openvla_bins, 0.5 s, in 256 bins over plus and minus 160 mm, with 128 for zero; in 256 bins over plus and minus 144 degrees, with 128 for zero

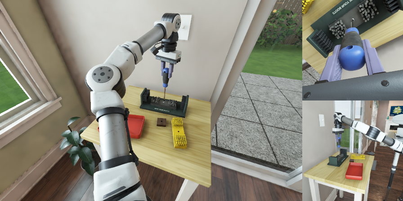R 79 -134 628, 0 78 62, -78 -39 49, 32. Base. Head -14 38. Camera 503, 0 -78 -62

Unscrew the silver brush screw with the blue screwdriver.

128 129 126 129 171 163 52 128 128 128 128 128
